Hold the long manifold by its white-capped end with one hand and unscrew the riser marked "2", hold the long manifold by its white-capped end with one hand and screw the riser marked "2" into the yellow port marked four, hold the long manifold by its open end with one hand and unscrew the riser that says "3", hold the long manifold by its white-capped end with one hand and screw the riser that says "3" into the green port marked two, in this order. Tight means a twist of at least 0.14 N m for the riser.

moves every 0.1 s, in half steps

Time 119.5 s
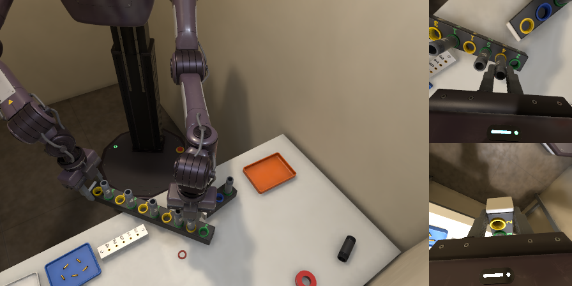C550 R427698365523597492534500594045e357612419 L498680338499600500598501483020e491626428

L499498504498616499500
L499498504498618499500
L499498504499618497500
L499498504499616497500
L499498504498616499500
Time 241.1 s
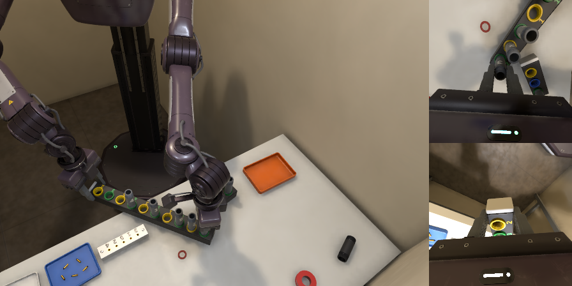C550 R427698365522597492534500594045e358612419 L507680334500600500484500599020e486609417

L499496508500508500500
L499498508500550500500
L498498506498594499500
L498498506498614499500
L500498506500618500500
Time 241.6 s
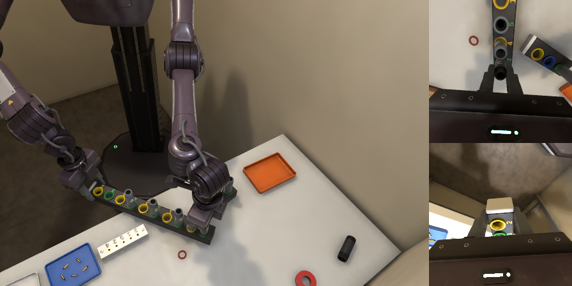C550 R427698365522597492534500594045e358612419 L507681334500600500551500586020e487615420

L500498506500618500500
L498498506498618499500
L498498506500618500500
L499498504500618500500
L499498504500616500500
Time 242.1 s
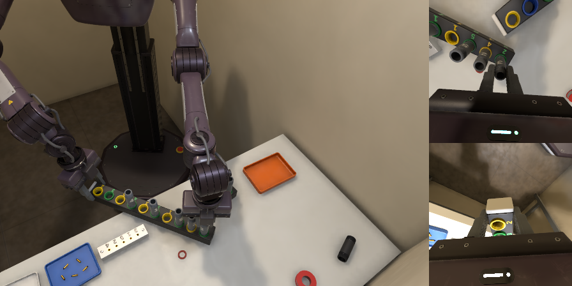C550 R427698365522597492534500594045e358612419 L507681335500600500600500491020e491622425

L498498506500616500500
L498498506500618500500
L496498505500618500500
L497498503500616500500
L497498503500616500500e516474484
